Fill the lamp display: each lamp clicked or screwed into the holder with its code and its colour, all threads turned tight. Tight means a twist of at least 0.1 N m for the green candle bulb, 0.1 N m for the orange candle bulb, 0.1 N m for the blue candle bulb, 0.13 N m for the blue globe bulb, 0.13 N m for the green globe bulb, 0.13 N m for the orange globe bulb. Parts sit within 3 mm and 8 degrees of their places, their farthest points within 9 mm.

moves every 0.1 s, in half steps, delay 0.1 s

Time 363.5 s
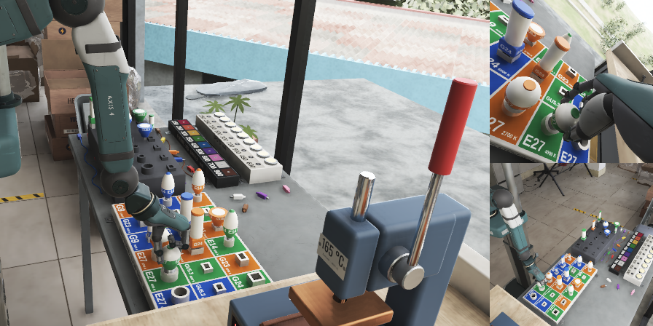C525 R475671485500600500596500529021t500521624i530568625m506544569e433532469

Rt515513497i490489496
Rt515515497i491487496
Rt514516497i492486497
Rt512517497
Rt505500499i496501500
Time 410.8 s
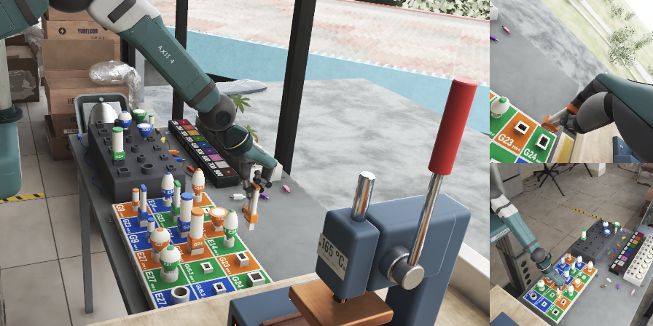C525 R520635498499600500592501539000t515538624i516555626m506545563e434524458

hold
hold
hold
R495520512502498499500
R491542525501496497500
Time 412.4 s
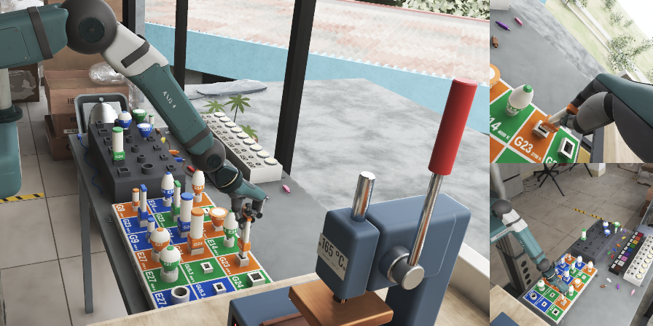C525 R518659505502600502591497542000t515538624i516555626m506545563e439542464

hold
R500502500
R499506498
R499508498500500500500
R499510498
R498510501
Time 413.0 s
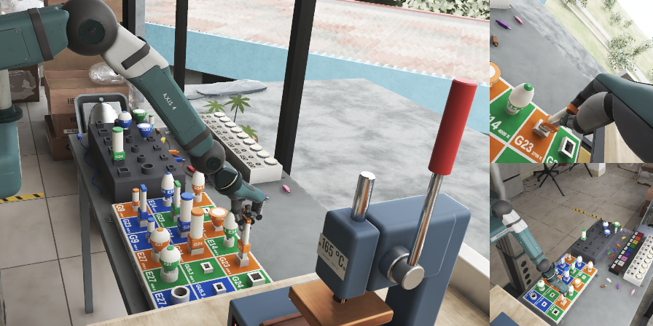C525 R518661505502600502591497542000t515538624i516555626m506545563e439543464

R498510501
R500510500
R500510500
R500508500
R500508500
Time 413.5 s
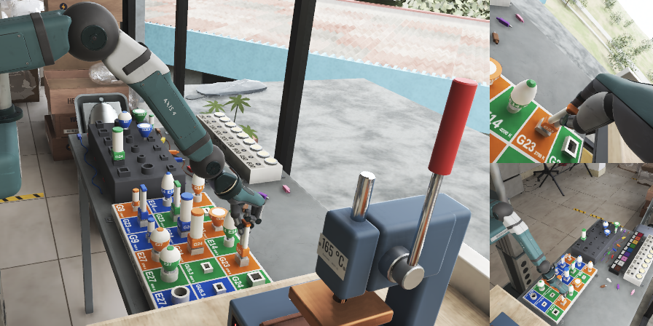C525 R518664505502600502591497542000t515538624i516555626m506545563e440545464

R499510498
R499510498
R499508498
hold
hold
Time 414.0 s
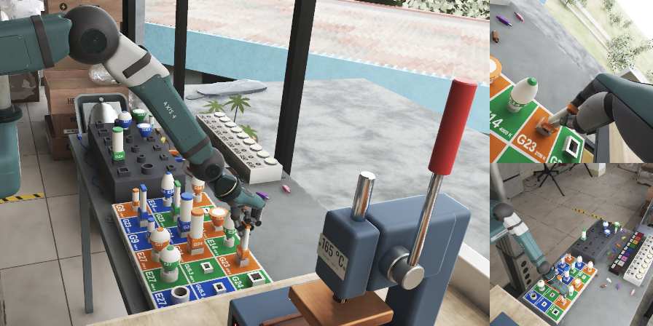C525 R518665505503600502591497542000t515538624i516554626m506545563e440546464

R498512501t504522491i504477489
R497514499t504524490i505476488
hold
R498512501
hold
hold
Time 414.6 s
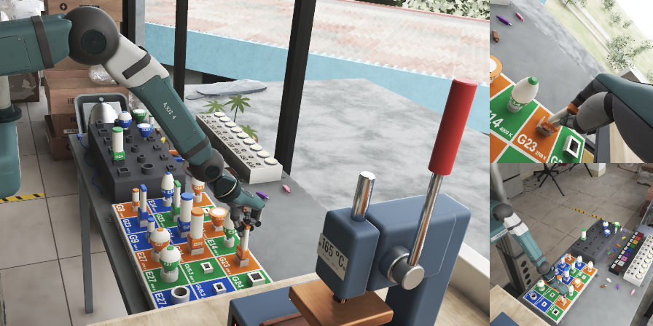C525 R518665505503600502591497542000t515538624i516554625m506545563e440547464

R500504500
R500496500
R500496500
hold
hold
R500494500
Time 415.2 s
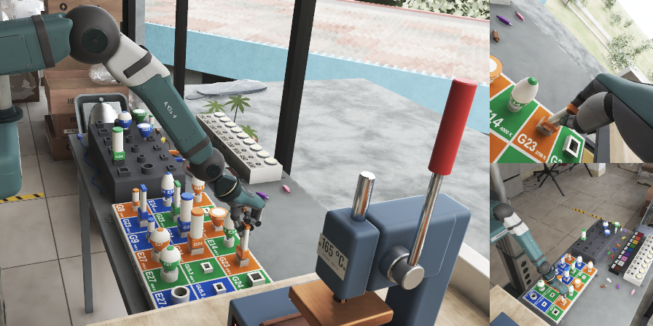C525 R518665505502600502591497542000t515538624i516554625m506545563e440546464

hold
hold
Rt502512496i502488495
R500496500t500501500i500500501
R500494500t500498500i500502500
R500490500t500496499i499504499
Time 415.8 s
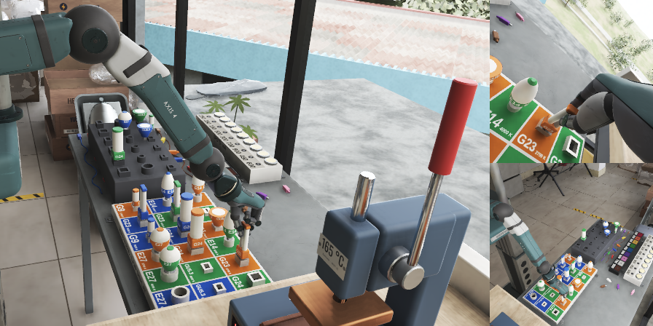C525 R518664505502600502591497542000t515535625i516556627m506545563e440546464

R497474499t500491499i499510498m500499503
R496454497t500478499i499525498
R495434491t500474500i499528500m500499507
R491426480498502501500t500482500m500500504
R483446452497506504500m500500506
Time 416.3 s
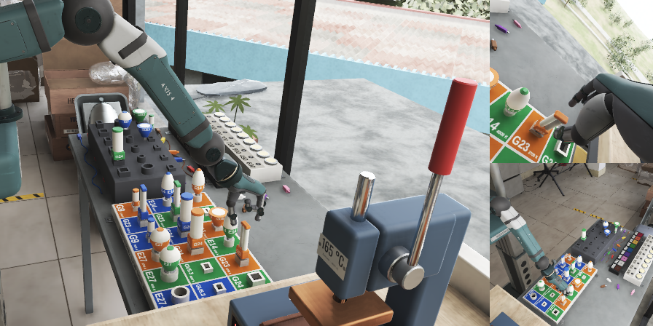C525 R517651503503600502591497541039t515510624i515584626m506544569e437534462

R474476432497508504500m500500505
R475492434499508503500
R482498451499506503500
R490500474m500500501
hold
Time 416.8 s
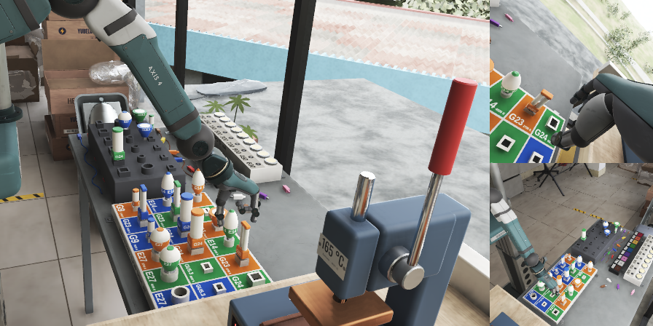C525 R511648489501600500593499536043t515507624i515586625m506544574e435526456

hold
R499500498500500500500
R499500498
hold
B497500500
B492500500
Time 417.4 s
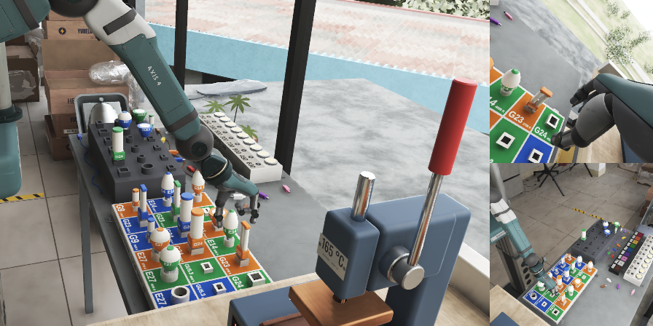C525 R511648489501600500593499536043t515507624i515586625m506543574e435526456

B487500500
B481500501
B476500501
B470500501
B465500501
